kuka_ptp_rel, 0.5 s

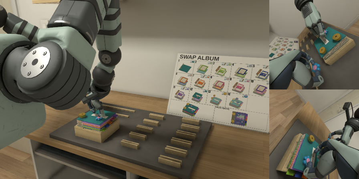R joints 138 -5 14 128 -19 17 -59, 403 -34 104, 13 -8 -99, 39 92 -3, 19, tips 14 18 91, 14 61 92, 5 37 62, -9 34 55. L joints 118 27 37 98 9 -25 -90, 494 78 113, 0 0 -100, -14 99 0, 11, tips 14 -23 91, 15 -54 92, 5 -38 54, -8 -35 48. Torso joints 710. Base. Camera -209 -526 470, 83 45 -33, 47 -88 -3

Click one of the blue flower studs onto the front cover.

R: PTP_REL {A1 -3.70, A2 3.63, A3 -0.98, A4 -5.74, A5 -4.13, A6 -10.19, A7 -0.98}
L: PTP_REL {A1 0.12, A2 0.09, A3 -0.02, A4 0.24, A5 0.02, A6 0.13, A7 -0.01}
L: GRIP(6.7)
